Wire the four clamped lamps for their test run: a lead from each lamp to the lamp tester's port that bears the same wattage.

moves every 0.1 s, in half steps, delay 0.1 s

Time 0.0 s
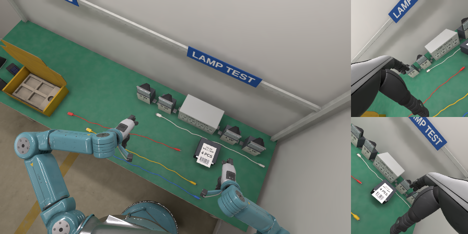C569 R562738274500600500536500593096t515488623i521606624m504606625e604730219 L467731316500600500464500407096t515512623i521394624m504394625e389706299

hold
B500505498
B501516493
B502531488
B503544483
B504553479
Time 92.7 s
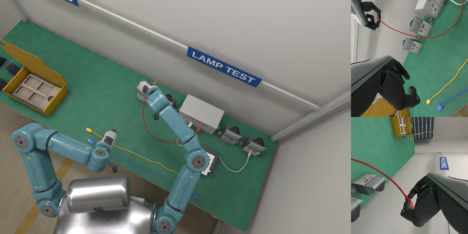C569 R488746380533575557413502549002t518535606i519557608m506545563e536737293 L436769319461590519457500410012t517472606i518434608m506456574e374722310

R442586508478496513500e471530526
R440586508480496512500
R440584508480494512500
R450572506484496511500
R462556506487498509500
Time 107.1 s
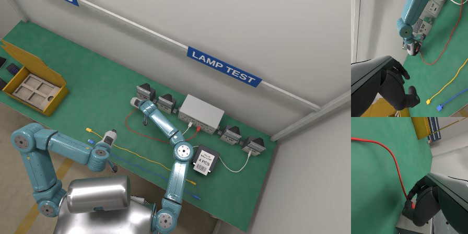C569 R470816389520590539411500546000t517537606i519553608m506544565e526770304 L436769319461590519457500410012t517472606i518434608m506456574e374722310

Rt501502499i500498498m500500502
Rt501498500i500503499m500499503
Rt501495500i499509499m500498504
Rt501493502i499510500m500498504
Rt500494501m500499503
R500500500t500497500m500500502
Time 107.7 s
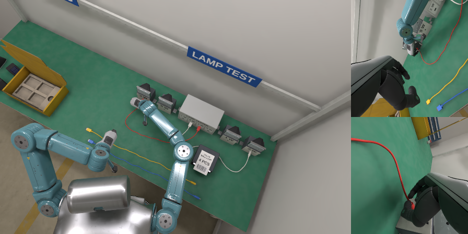C569 R469816388520590538411500546005t518532607i518562608m506542571e526770304 L436769319461590519457500410012t517472606i518434608m506456574e374722310

Rm500502503
hold
hold
hold
R500496500
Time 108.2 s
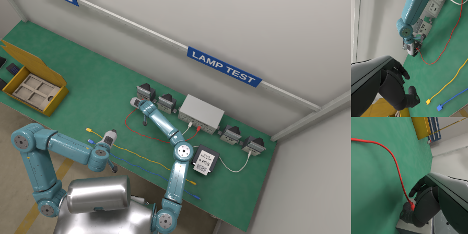C569 R469816388520590539411500546008t518530607i518564608m506543574e526770304 L436769319461590519457500410012t517472606i518434608m506456574e374722310

R500486498
R496470491
R492454483e507466496
R489446478
R489446474
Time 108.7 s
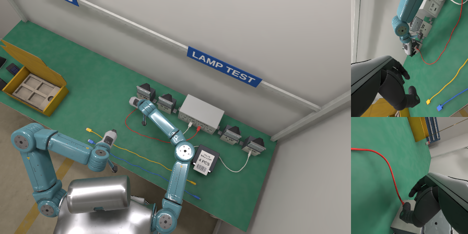C569 R468807385520590539411500546008t518530607i518564608m506543574e528764304 L436769319461590519457500410012t517472606i518434608m506456574e374722310

R489458476
R492472483
R496484491
hold
hold
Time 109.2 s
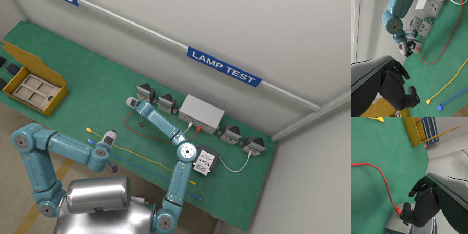C569 R467800381520590539411500546008t518530607i518564608m506543574e529760303 L436769319461590519457500410012t517472606i518434608m506456574e374722310

R500500500
hold
B500500499
B499496492
B496488478
B492480462
B489473449
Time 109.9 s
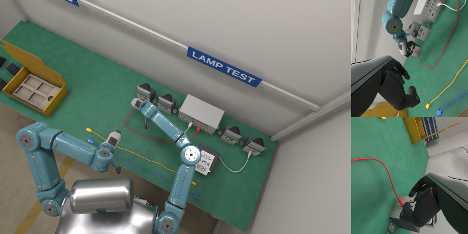C569 R482800377523590537414500552008t518530607i518564608m506543574e540760294 L447769317462590521452500413012t517472606i518434608m506456574e385722311

B487468439
B486465433
B486464431
B486465432
B487468437
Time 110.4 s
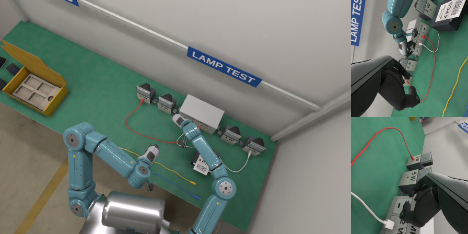C569 R540800349531590531430500571008t518530607i518564608m506543574e576760255 L492769300468590530431500427012t517472606i518434608m506456574e430722310

B489472446
B491478458
B494485472
B498494487
hold
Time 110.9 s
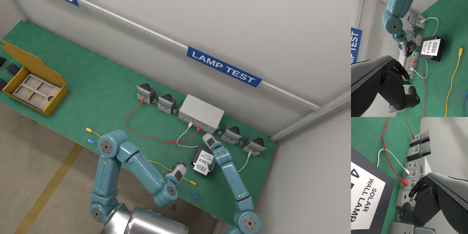C569 R569800327534590526440499580008t518530607i518564608m506543574e590760230 L514769285473590534422500438012t517472606i518434608m506456574e454722304

hold
hold
hold
hold
hold
Rt499496500i499504500 L494502520500496500500t499503500i499497500
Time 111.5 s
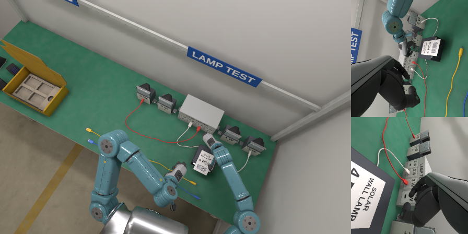C569 R569800328535590526441500580008t518530607i518564608m506543574e590760230 L514769286473590534422500438012t517472606i518434608m506456574e454722304

Rt499492501i499508499 L488504543500492500500
L481508569500486500500t500502500
Rt500496500 L476510584500482500500
Ri500501500 L473510597500480500500
L470510602500478500500
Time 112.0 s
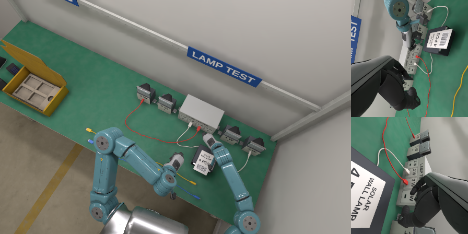C569 R569800328535590526441500580020t517523607i517571607m506544574e590760230 L509771301469590531429500429016t517474606i517431608m506456574e444729310

R500500498 L466512603500478500500e447530519
R497500495500502500500 L461516600502480500500e446526513
R492500483500506500500 L447522588502482500500
R489500474500512500500 L432526575502486500500
R484500462500516500500 L415532554500490500500
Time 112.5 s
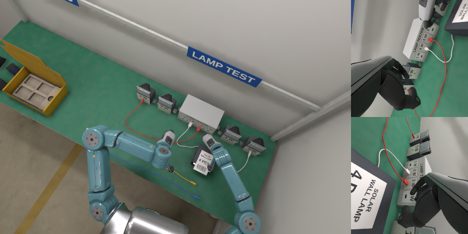C569 R568800325535590525443500582020t517523607i517571607m506544574e592759228 L498775326464590524443500418016t517474606i517431608m506456574e428738314

R479500455500518500500 L407536535500494500500
R478500451500520500500 L403538524500496502500
R475500450500522500500 L402538520502496502500e399546476
R477500449498522500500 L400538518
R475500450498520500500 L400538518500496500500
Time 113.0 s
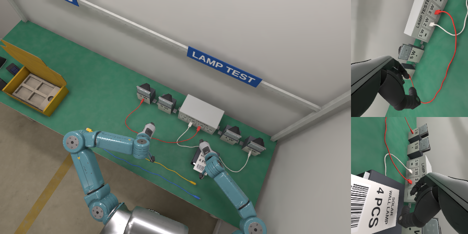C569 R563800315539590519457499590020t517523607i517571607m506544574e595756224 L475784334463590523447500415016t517474606i517431608m506456574e408748312

R477502449500522500500e502480491 L402540518
R477502449500522500500 L402538518
R475500450498522500500 L400536518500496500500
R475500450498520500500 L400538518
R475500450498520500500 L400540518500496500500
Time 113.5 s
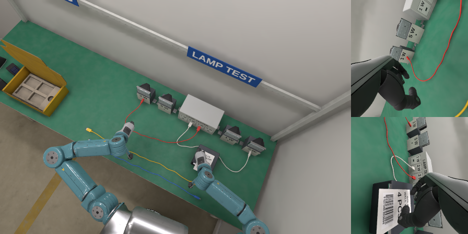C569 R556801300542590510477500597020t517523607i517571607m506544574e596752222 L446795340463590522450500414016t517474606i517431608m506456574e380769293

R477500449500522500500 L400538518e450564414
R477500449500522500500 L400538520500496502500e461558420
R477502449498520500500 L402538520e470552420
R477502449498520500500 L400538518500498500500e475544419
R475502450500522500500 L400536518500496500500e481538426
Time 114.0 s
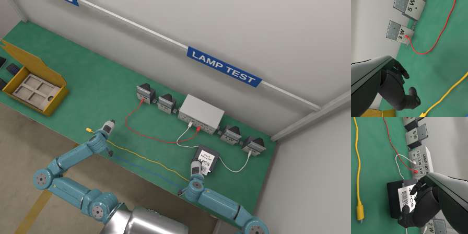C569 R550801286543590502495500600020t517523607i517571607m506544574e593749223 L420805345462590521452500412016t517474606i517431608m506456574e370783271

R477518449498522500500 L400540518e490530439
R481534455498520500500 L410536518500498500500e494526448
R485548468498514500500 L435524511
R491554484 L466512505
R497544495500502500500e494518511 L490504502
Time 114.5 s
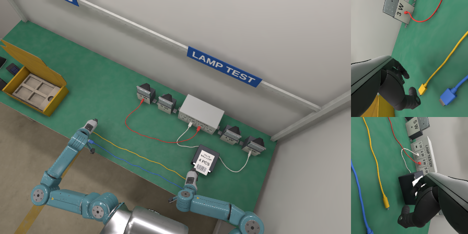C569 R545808275543590495511500599020t517523607i517571607m506544574e590753228 L398813349462590520454500411016t517474606i517431608m506456574e368789260

R500524498 L498500500500498502500
R500510500 L500500500
R500504500
hold
hold
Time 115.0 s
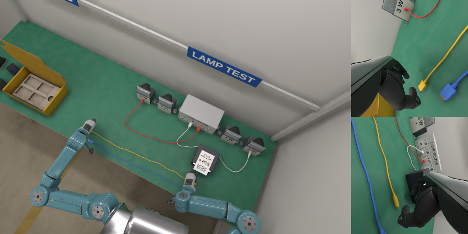C569 R545813274543590495512500599020t517523607i517571607m506544574e590754229 L398814349461590520454500411016t517474606i517431608m506456574e368788260

R500514500 L500514500
R500530500 L500530500
R500546500 L500546498
R500550500 L500548498e501514485
R500538500 L500538498
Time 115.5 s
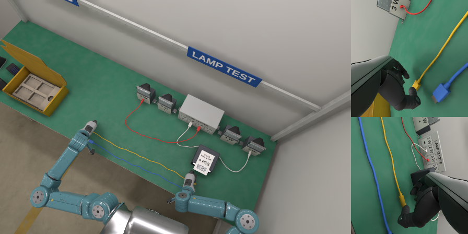C569 R545820274543590495512500599020t517523607i517571607m506544574e589757230 L398821349461590520454500411016t517474606i517431608m506456574e368789258

R500522500500502500500 L500522500
R498508498500506500500 L500510500
R497502495500512500500
R496502493500518500500
R496502491500524500500t500499500
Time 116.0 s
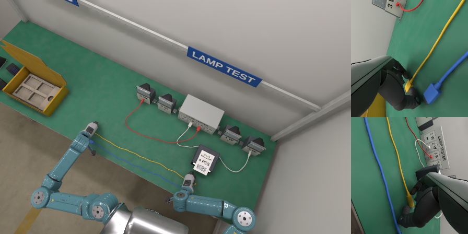C569 R545824273542590492518500598019t517523607i517571607m506544574e588761232 L398824349461590520454500411016t517474606i517431607m506456574e368790257

R494502489498526500500e475502519
R494502489498528500500i500500501e473490520
R496502491500526498500e471478520
R496502493500520498500e475474515
R499502494498514500500e483476508
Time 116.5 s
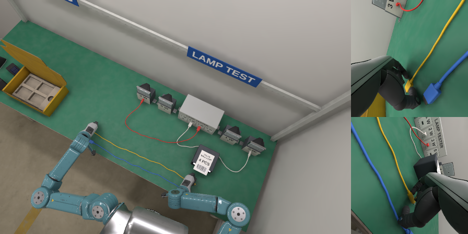C569 R543824271540590483541499591021t517522607i517572608m506544574e581759238 L398824349461590520454500411016t517474606i517431607m506456574e368791257

R499502494498510500500 Li500500501
Re493492504
hold
Ri500499500
hold
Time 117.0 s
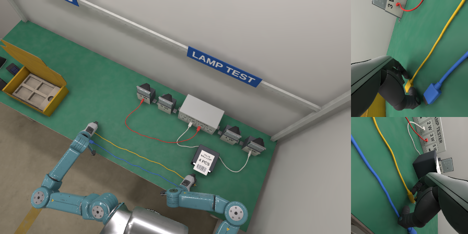C569 R543824270539590480546500589021t517522607i517572608m506544574e579756238 L398824349461590520454500411016t517474606i517432608m506456574e368790257

hold
hold
Ri500498501
R501504506500502500500
R504506518500508500500 L500504498
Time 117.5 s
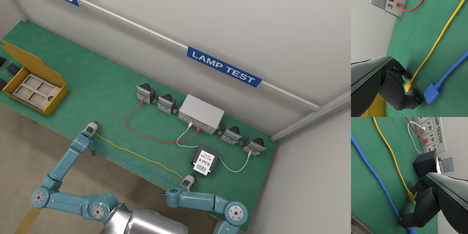C569 R543824270539590480546500589021t517522607i517572608m506544574e579756238 L398824349461590520454500411016t517474606i517432608m506456574e368790257

R504506522500508500500
Ri499502501
Ri499504501
R500504502498500500500t501501500i499505501
Ri499505501
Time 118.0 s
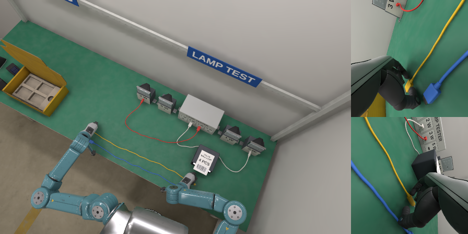C569 R543824273538590479549500587019t516522606i517569607m506544574e578757239 L398824349461590520454500411016t517474606i517431608m506456574e368790257

Ri499505502
Ri499505502
Ri499505502 Li500501500
Ri499506502
Rt501503500i500500502 Lt500497500i500503500
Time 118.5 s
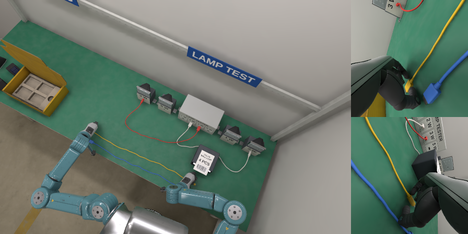C569 R543824273538590478549500587019t516523606i517570607m506544574e578757239 L398824349461590520454500411016t517474606i517431608m506456574e368790257

Rt501505500i500496501 Lt500495500i500505500
R500506502
Ri500495500 Li500505500
R500506500t500502500 Li501505500
Ri500495500 Lt500499500i500505500
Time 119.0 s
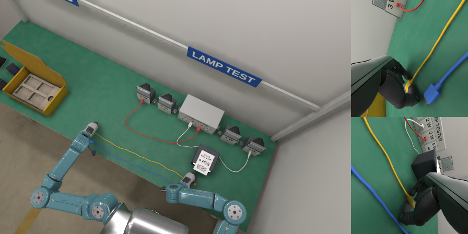C569 R544824273538590479550499587013t517528606i517568607m506544574e578757239 L398824349461590520454501411009t517469606i517435608m506456574e368790257

Rt500502500 Lt501498500i501505500
Rt501503500 Li501505500
Ri501495500 Lt500497500i501505500
Rt500503500 Li501505500
Lt500499499i500503498
Rt500502500i500496500 Lt501496497i501506496m500500497
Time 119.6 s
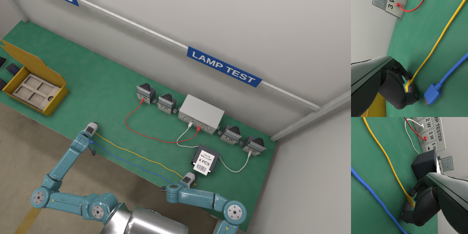C569 R544824273538590479550499587008t517531606i518565607m506544574e578757239 L398824349461590521454501411005t518467607i518438608m506456574e368790257

Rt500502500i500496501 Lt501494496i501508495
Lm500500497
Rt501502500i501495500 Lt500493497i501508497m500500497
Rt501502500 Lm500500497
Rt500502500i500495500 Lm500500497
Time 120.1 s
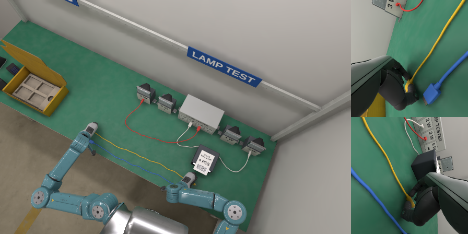C569 R544824274538590479550499587005t517534606i518563608m506544574e578757239 L398824349461590520454500411005t518467605i518439607m506456570e368790257

Rt500502500i500495500 Lm500500497
Rt500502500
Rt500502500i500495500 Lt501492497i502509497m501500497
Rt500498500i500499500
Rt501500499i501497499m500500499 Lm500499497
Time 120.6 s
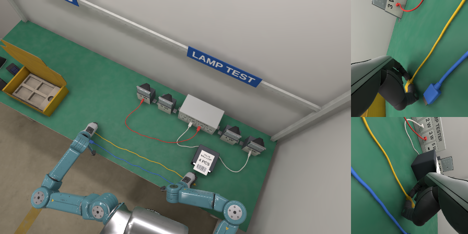C569 R544824274538590479550499587001t517536606i518560608m506544574e578757239 L398824349461590520454500411005t518467606i518439608m506456565e368790257

Rt501504497i501494497m500500497
Rt501507496i501492496
Ri501493497m500500497
Rm500500497
Rm500500497
Rm500500497
Ri501492497m500500497
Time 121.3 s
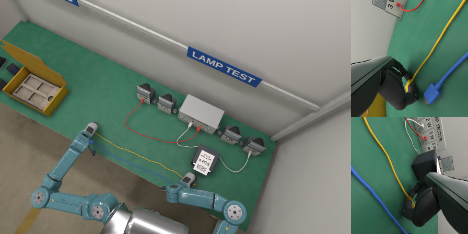C569 R544824273538590479550500587000t518536605i518559606m507544568e578757239 L398824349461590520454500411005t518467606i519439608m506455563e368790257

hold
Rm500500497
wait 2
R500498498m500501498e500486498 L500498498
R497488496e494476499 L500490498
R495478495497500495500e488474502 L500478498503500504500
